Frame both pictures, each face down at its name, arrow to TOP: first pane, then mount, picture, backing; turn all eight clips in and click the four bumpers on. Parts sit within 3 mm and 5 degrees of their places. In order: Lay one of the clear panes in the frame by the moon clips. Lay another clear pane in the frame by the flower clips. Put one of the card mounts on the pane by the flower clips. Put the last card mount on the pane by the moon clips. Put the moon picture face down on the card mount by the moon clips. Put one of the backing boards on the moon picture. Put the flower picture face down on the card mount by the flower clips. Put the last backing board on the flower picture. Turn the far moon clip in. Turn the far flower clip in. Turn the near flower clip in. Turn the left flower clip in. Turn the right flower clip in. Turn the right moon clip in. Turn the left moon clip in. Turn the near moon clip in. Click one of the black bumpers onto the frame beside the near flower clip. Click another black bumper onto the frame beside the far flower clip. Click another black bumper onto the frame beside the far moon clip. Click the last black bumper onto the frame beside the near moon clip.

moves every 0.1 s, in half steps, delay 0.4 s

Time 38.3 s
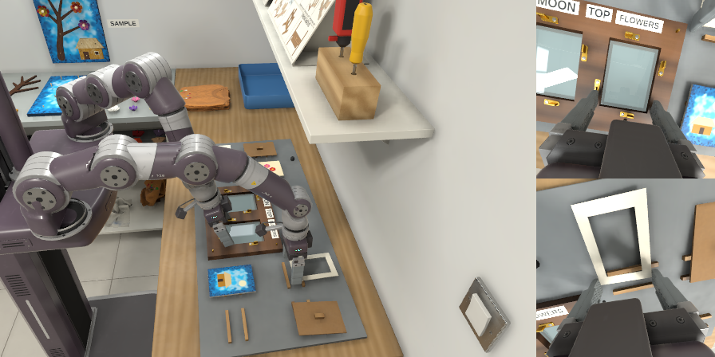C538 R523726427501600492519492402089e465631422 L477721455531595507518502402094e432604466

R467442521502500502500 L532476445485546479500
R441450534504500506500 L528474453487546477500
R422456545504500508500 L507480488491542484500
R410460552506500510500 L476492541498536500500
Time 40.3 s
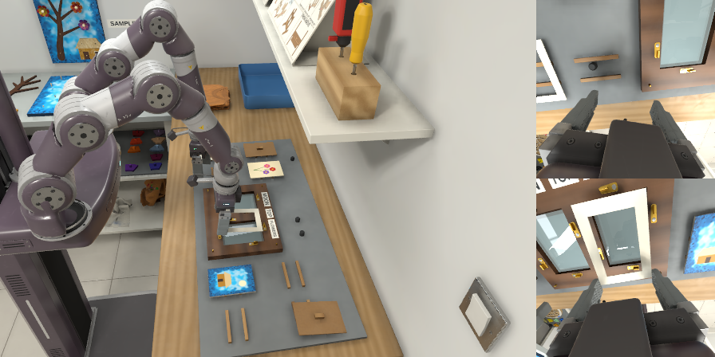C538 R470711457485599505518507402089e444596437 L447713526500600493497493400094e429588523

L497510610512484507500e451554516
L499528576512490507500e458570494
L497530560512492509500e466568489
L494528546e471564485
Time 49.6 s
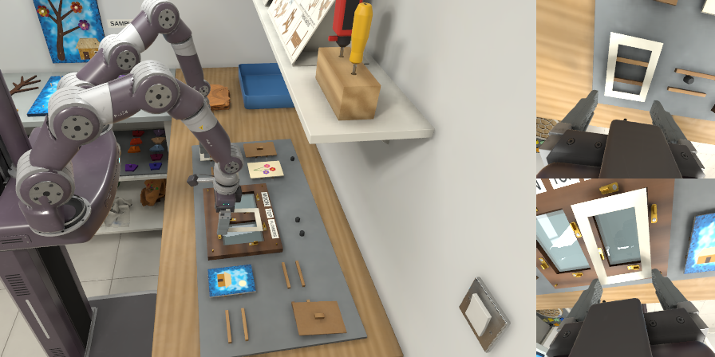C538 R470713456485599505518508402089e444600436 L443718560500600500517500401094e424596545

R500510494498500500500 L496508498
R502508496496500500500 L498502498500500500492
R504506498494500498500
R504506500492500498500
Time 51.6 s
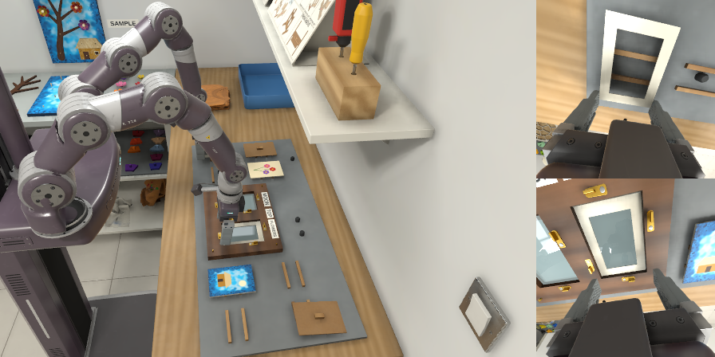C538 R472716452485599500518503402094e446600434 L442719557500600500517500401089e425594541

R522498393497500488500 L531476391494500504500
R515514421 L533480388494500504500
R506526456500500496500 L533482388494500504500
R503522480 L535486390492500504500
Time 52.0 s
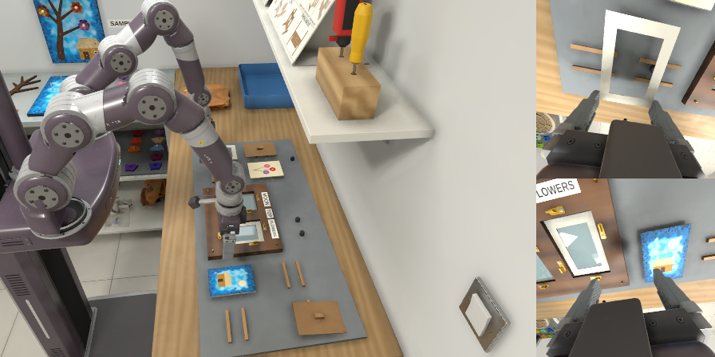C538 R477711432492600501518502402094e445595423 L448712539497600499517500402089e427589529

R502508492498500498500 L535492390492500504500
L533496388492500504500
L532500395494500504500
L523512423
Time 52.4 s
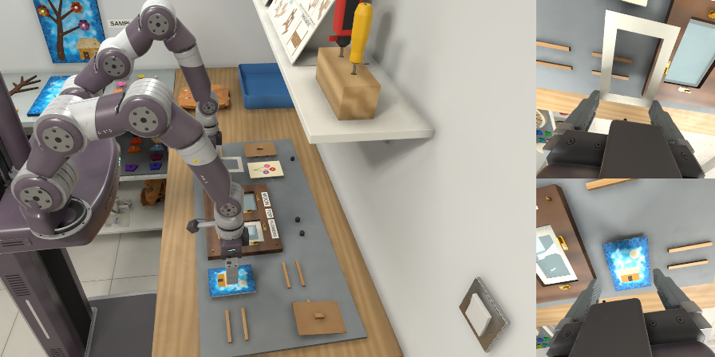C538 R481714416497600501518502402094e447596413 L455708516493600497517498402089e430587513

L514524455496498502500
R498500502 L507520480
L502510494
hold
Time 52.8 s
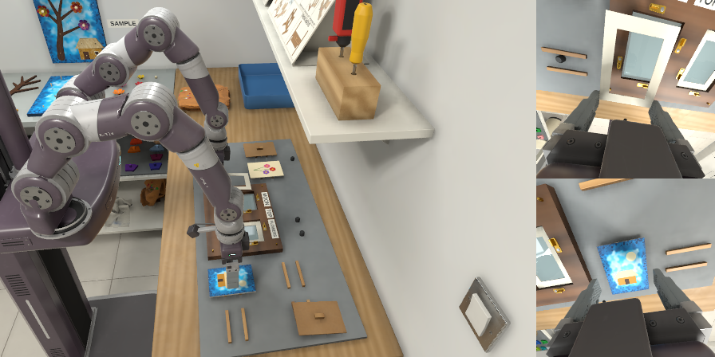C538 R481715415498600500518501402094e447597412 L462707494490599493518495402089e433590499

hold
hold
hold
hold
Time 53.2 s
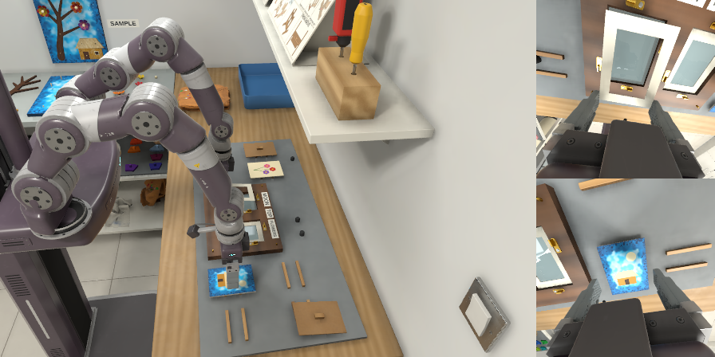C538 R481715415498600500518501402094e447597413 L465711487489599492518494402089e436594496

hold
R498498504 L496500502
hold
L498498502
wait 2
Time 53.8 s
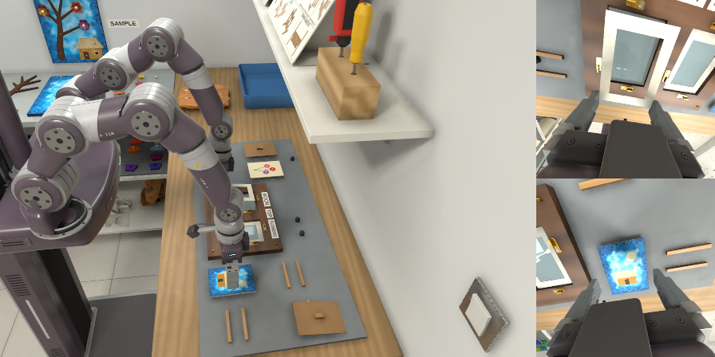C538 R481715415498600500518501402094e447597413 L465711487489599492518494402089e436594496

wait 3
R496518498500500498500 L502520502500502500500
R496536496 L508540502500502502500
R498540498 L508540502500502502500
R498532500500502498500 L504526504
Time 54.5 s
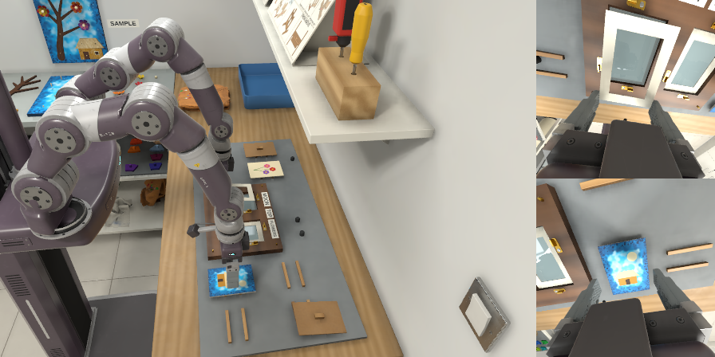C538 R481715415498600500518501402094e447597413 L464711488489599492518494402089e436594496

R498522500 L500516506
R496516500 L498512508500500500500
L498510506502500500500
R498502500500498500492 L502508502504500500500
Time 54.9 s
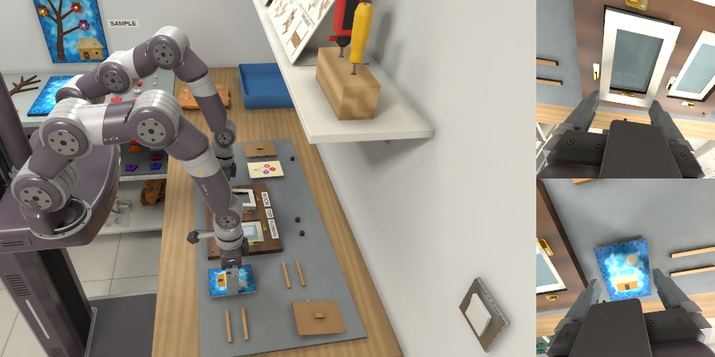C538 R481722415499600500518500402094e450603413 L466718488487599492517494402089e440600496

L504506500506500502500
R498498500500500500494 L504506500506500502500
L502502500504500500500
L500500500502500498510
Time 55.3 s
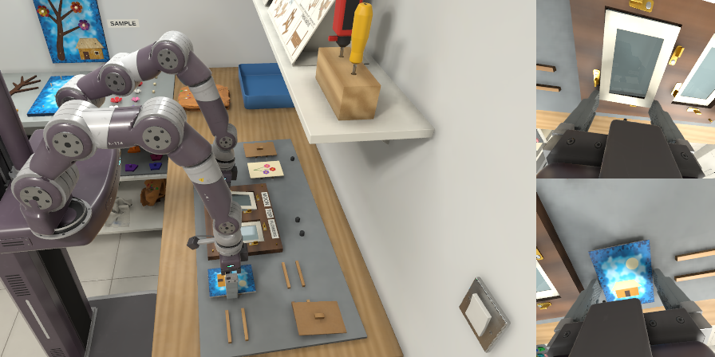C538 R481725415499600500517500401094e451605413 L466721489487599492517495402089e441602496

hold
hold
hold
hold
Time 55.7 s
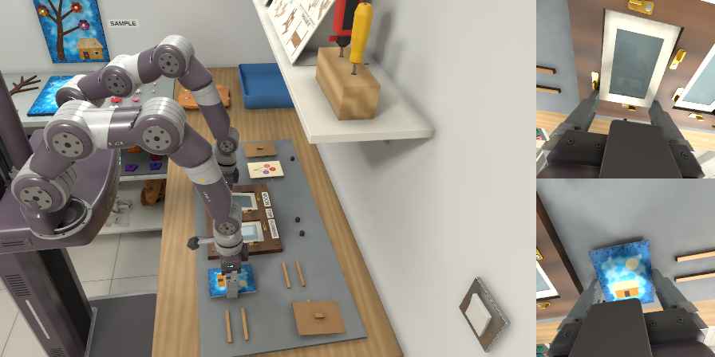C538 R481725415499600500518500402089e451605413 L467722489486599496517499402089e442604495

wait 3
R500472500500500498500 L498472504
R508446500500500496500 L497448514502498498500
R538434498497500482500 L498454552505494486500
R574436497496502464500 L502474594509488474500
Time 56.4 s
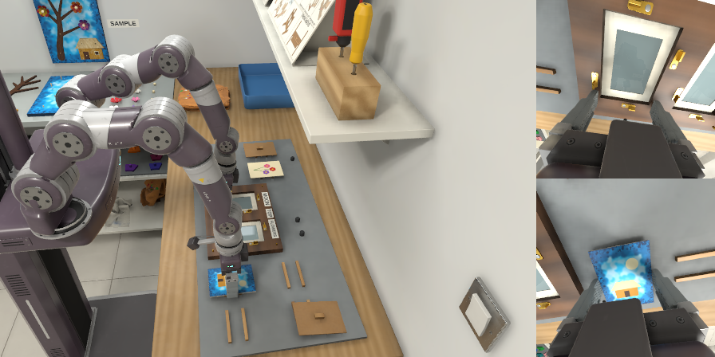C538 R481725415499600500517500402089e451605413 L467722489487599497517499402094e442604494

R606436504498502450500 L515482623510486462500
R616438509502500444500 L525482629510486456500
R589448512502498456500 L524484597508490464500
R554462510503498470500 L518484557507494476500
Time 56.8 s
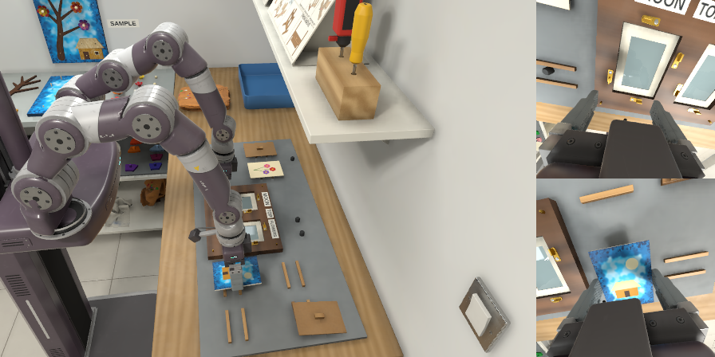C538 R487715414509600499517498402089e447598412 L467714496494600499520500402094e438597497

R536470506505498478500 L518484537505496482500
R532474507505498482500 L518484535505496482500
R530474509503500482500 L516486535505496482500
R530472509503500482500 L512486536505496484500
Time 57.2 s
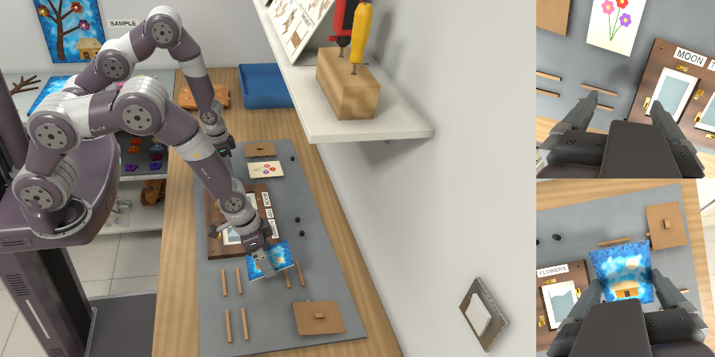C538 R507704416540592500515493401089e443595413 L472711518520598505528499404094e434591511

R529472513505498482500 L507488528503498486500
R521476523509494488500e504496500 L505490512495500486500e480504511
R514480535516492491500e498498500 L504490498488502489500e495496514
R508480540518490493500e496500500 L504490492486504491500e501492516
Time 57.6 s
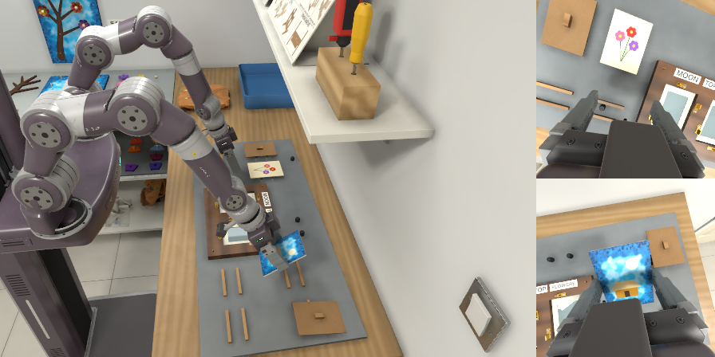C538 R515698418554584503515494401089e440595413 L476708527533594509531498405094e424593514

R504478542518490495500 L502490492486504491500
R504478540518490495500 L502490494486504489500
R500476554524486497500 L499484480478506489500
R486466585538478500500 L490476454462514490500
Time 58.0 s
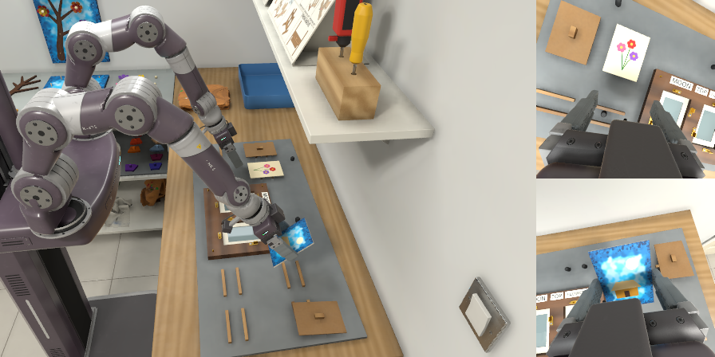C538 R519694424560579514520502402089e440595413 L478706527542591502529489405094e421592517

R466458608548470506500 L485464431449520488500
R451454610551464512500 L480454417445524488500
R436450601551462516500 L478442411445528488500
R428446591551464520500 L478432407445532486500
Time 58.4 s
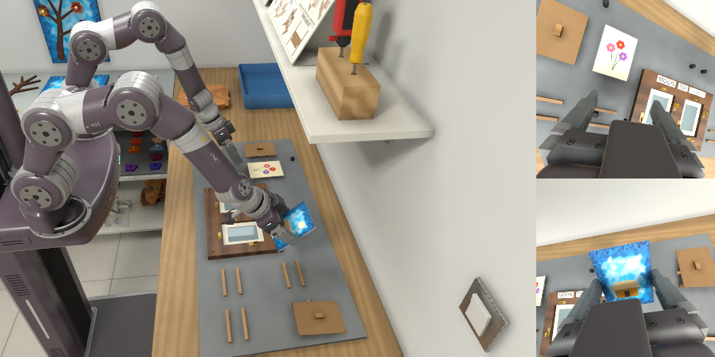C538 R519688437558574534530520407089e442591413 L478703523548586484522470407094e422590522

R423440581551464520500 L478422407445532484500
R419434571549462520500 L476414411447532482500
R418426559549462520500 L473406421447532480500
R418418548549462520500 L469398431447530478500
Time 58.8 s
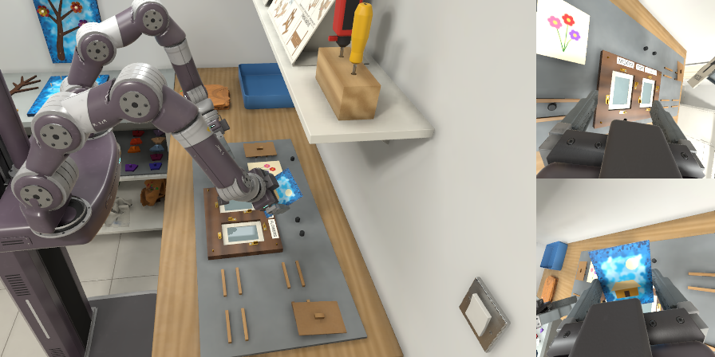C538 R507678458538559571546554430089e443588413 L474691504548568445502436423094e422588526

R419410535549464520500 L466392445447528476500
R423408521549466520500 L464392457449526476500
R432416511545470516500 L467402471453522480500
R450434502535476513500 L473424483463516484500
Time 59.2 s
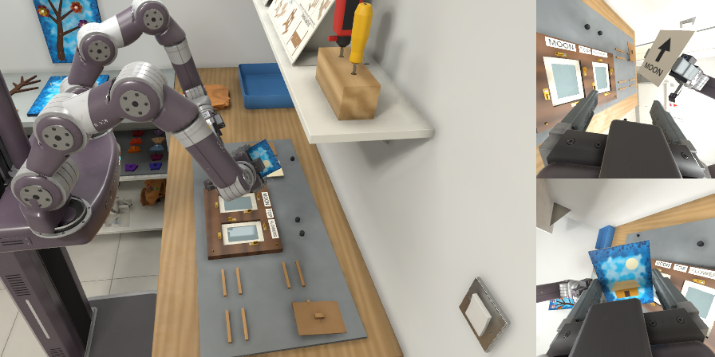C538 R491663472510534593550579466089e444588413 L469672488539536415478414454094e422588526

R470456499522484507500 L482450493476510489500
R486476499512492503500 L490474496486504495500
hold
R496496500 L498496498
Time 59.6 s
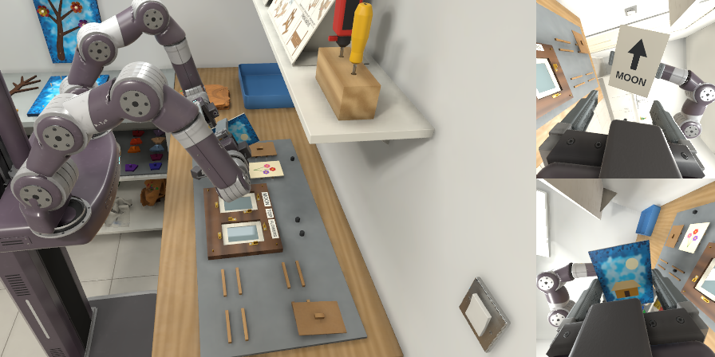C538 R477646475487505599543590501089e444588413 L462653481528502404461409486094e422588526

hold
hold
Re514496501
hold
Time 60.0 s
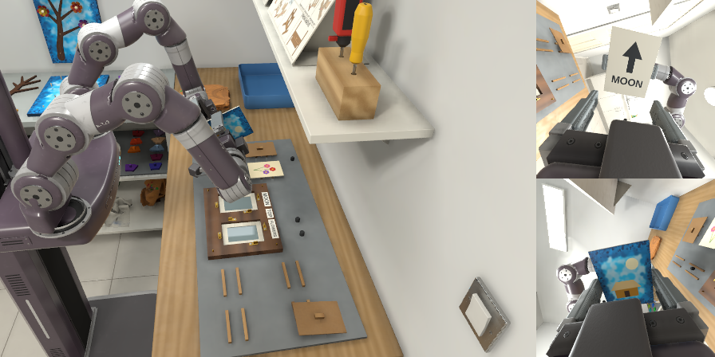C538 R475643475483500599541591507089e444588413 L461650481527496404459409493094e422588527

hold
R498498498
hold
hold
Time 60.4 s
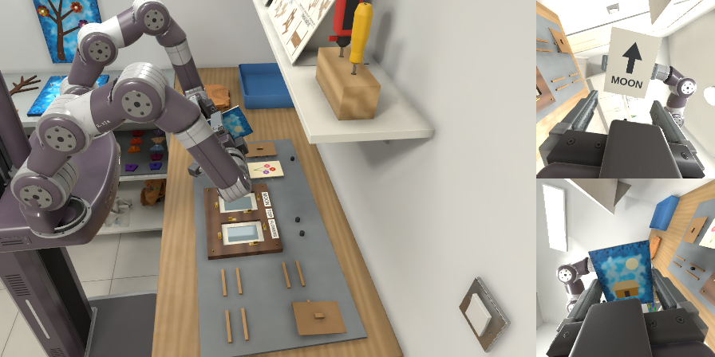C538 R475643475483500599541591507089e445588413 L461649481527496404459409493094e422588527

R498498498 L496498498
hold
L498498498
hold
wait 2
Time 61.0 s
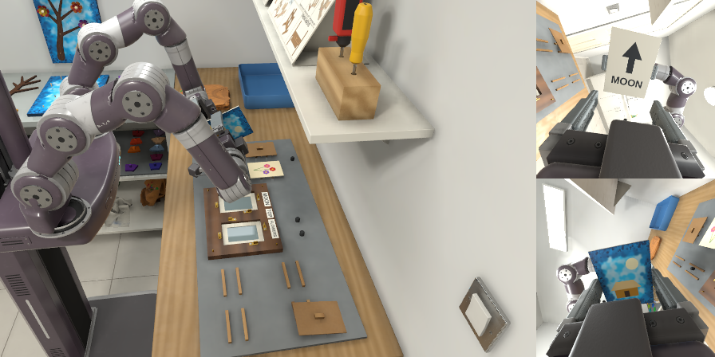C538 R475643474483500599542591507089e445588413 L461649481527496404459409493094e422588526

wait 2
Re494508500 L501500478500502498500e499506484
L504502460
L504500456500500498500
L503498466
L501500476
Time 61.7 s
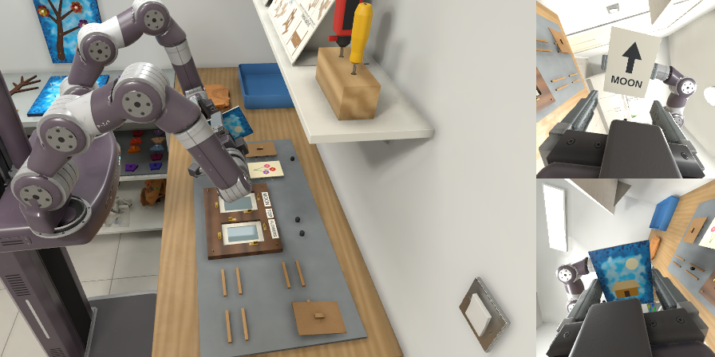C538 R475644474483500599542591507089e444588413 L461650479526496404459409493094e422589525

L501500482
hold
hold
L498498500
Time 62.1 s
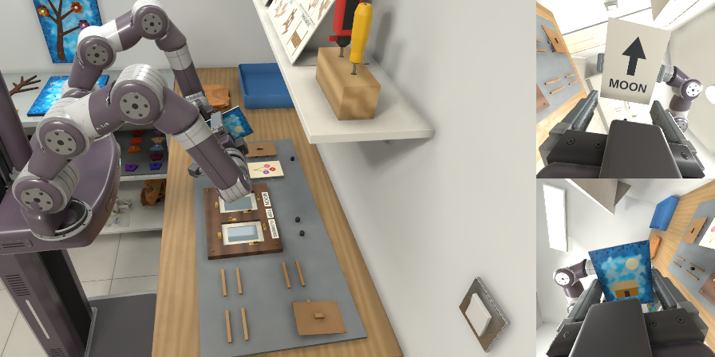C538 R475643474483500599542591507089e444589413 L463650472526495404458410493094e423589521

L498498500500500500492
hold
hold
L498498500500500500494
hold
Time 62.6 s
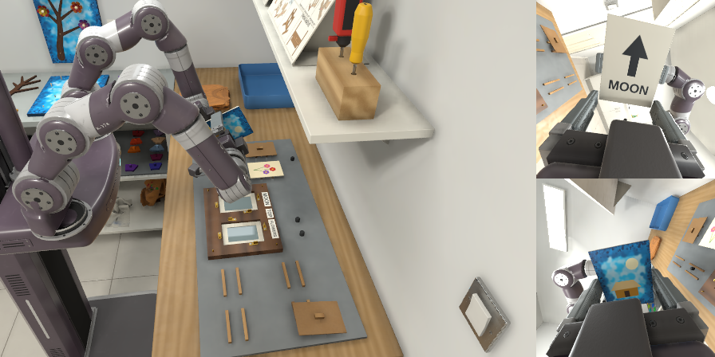C538 R475643474483500599542591507089e444589413 L463650471526495404458410493094e423589519

hold
hold
hold
R498498498500500500510
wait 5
